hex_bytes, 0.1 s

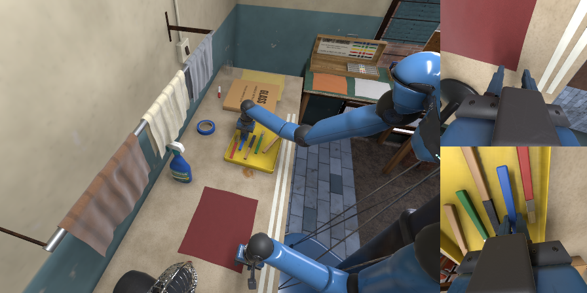R 131 969 926, 0 100 1, -94 -1 35, 15. L 78 949 251, -17 99 5, 94 17 -28, 40. Base. Camera 1845, -1 75 66, 100 1 0

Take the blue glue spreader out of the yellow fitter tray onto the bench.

81C7F8795800800800FF280080080080080080092D800800800
